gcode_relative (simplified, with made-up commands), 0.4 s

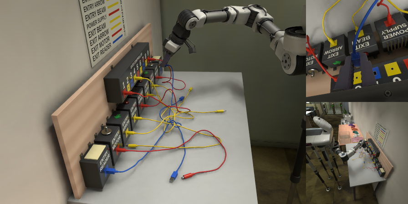R 768 -105 211, 50 -8 -86, 17 99 0, 13. Base. Camera 516 1052 643, 24 -85 -47, -97 -23 -8

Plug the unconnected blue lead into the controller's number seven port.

G91 G1 X47.3 Y8.9 Z-2.7 A-0.2 B-0.3 C8.1 S0.4
